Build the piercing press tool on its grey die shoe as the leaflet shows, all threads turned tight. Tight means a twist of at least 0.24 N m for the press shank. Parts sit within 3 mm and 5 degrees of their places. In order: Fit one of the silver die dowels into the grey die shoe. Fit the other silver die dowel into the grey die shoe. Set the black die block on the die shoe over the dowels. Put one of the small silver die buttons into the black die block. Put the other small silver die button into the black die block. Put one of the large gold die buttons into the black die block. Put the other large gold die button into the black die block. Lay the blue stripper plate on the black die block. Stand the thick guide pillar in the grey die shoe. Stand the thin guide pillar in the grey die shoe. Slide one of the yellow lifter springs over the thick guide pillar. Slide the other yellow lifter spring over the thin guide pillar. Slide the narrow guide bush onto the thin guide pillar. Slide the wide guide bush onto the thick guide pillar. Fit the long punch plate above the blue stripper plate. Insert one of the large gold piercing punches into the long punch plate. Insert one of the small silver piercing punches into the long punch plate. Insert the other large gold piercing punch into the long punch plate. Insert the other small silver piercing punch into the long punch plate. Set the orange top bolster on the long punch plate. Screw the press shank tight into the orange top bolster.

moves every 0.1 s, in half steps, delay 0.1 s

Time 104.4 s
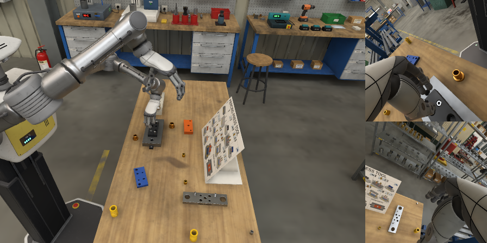C538 R487612438500600500596500472104t509490633i525612635m507613635r489613631e406587382 L458729533503600499528501596025t515470634i526429635m506429636r489456571e390659593

hold
hold
B502501495
B508505484
B516509469
B524513455
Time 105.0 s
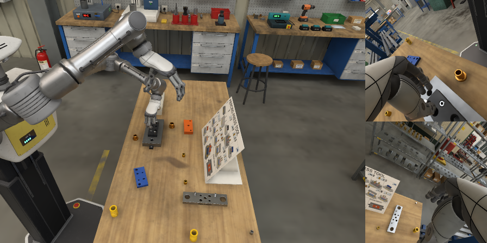C538 R487611433500600500595500469104t509490633i525612635m507613635r489613631e407587379 L462729530503600498531501595025t515470634i526429635m506429636r489456571e401660590

B530516444
B535518435
B538519429
B539520426
B539520427
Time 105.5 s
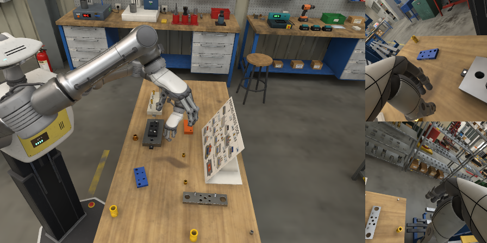C538 R500612398500600500585500448104t509490633i525612635m507613635r489613631e407587362 L497730497502600498552501586025t515470634i526429635m506429636r489456571e452660569

B537519430
B533517437
B527515448
B521512460
B514507474
